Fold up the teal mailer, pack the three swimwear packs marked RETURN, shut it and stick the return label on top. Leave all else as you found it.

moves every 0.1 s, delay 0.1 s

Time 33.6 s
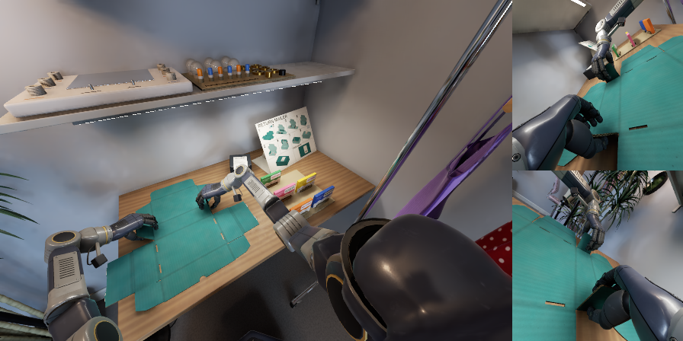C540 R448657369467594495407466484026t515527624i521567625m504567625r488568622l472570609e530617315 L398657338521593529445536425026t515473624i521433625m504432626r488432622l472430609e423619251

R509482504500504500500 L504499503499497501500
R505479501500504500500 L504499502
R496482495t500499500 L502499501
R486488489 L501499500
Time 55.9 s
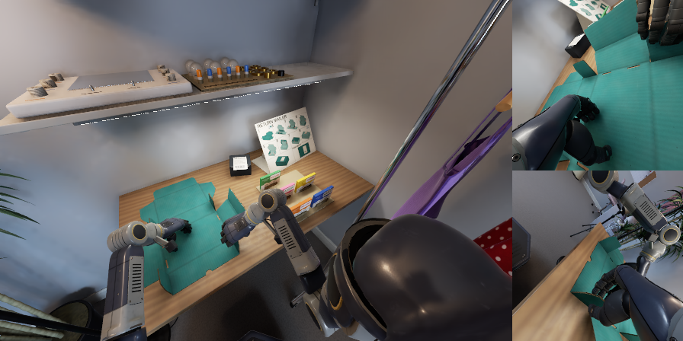C540 R484651327483595526414499448016t515532624i521563625m504563625r487560622l472563610e547639276 L429661332499600500468500405061t515489624i521410625m504417625r488414622l472412609e443633240

Rt500505500i500496500m500496500r500494500l500494500
Rt500505500i500496500m500496500r500495499l501494500
Rt500505500i500495500m500496500
Rt500500499i500495500m500495500
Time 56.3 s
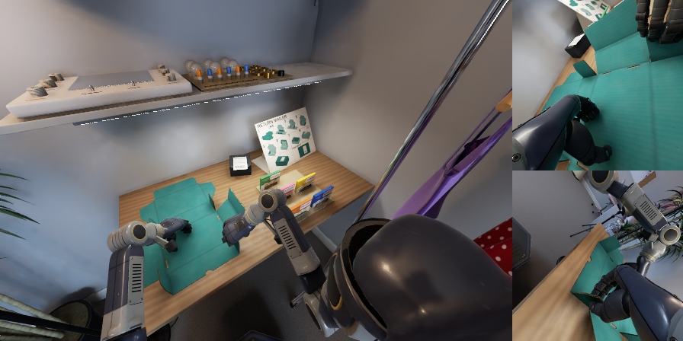C540 R484651327483595526414499448006t515537625i521558625m504558625r487553622l472556610e547639276 L429661332499600500468500405061t515489624i521410625m504417625r488414622l472412609e443633240

Rt500500499i500495500m500495500r500499500
Ri500495500m500495500
Rt500507499i500498499m500501500l500498500
Rt501513497i500497498m500501499r500498499
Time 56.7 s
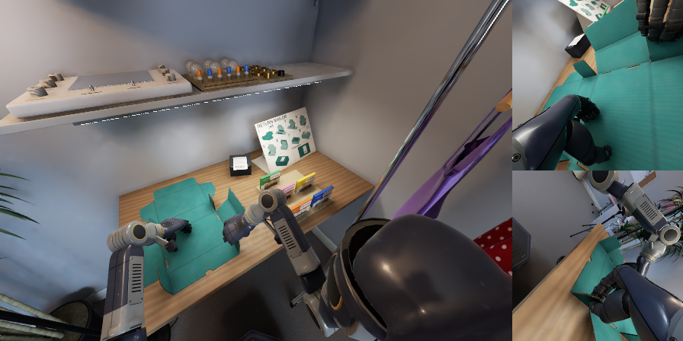C540 R484651327483595526414499448002t515536624i521553626m504553625r487552622l473553610e547639276 L429661332499600500468500405061t515489624i521410625m504417625r488414622l472412609e443633240

Rt502518494i499495497m500499498
Rt501515495m500497498r501497499
Ri499492497m500496498l500499500
Rr501496498
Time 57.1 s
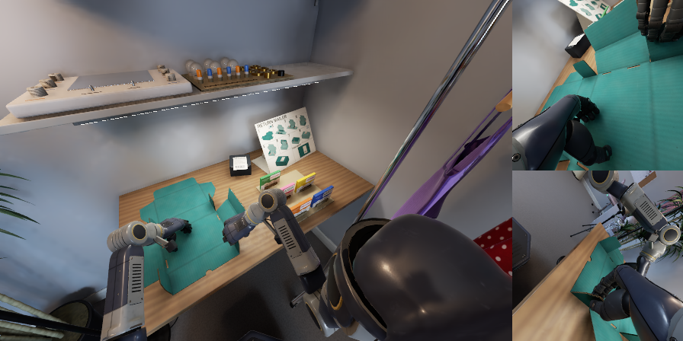C540 R484651327483595526414499448000t515540624i521553625m504554625r487553622l473552610e547639276 L429661332499600500468500405061t515489624i521410625m504417625r488414622l472412609e443633240

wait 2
R499500501
R497497504497500498500
R494494509494501496500
R489492516489501493500e506485550
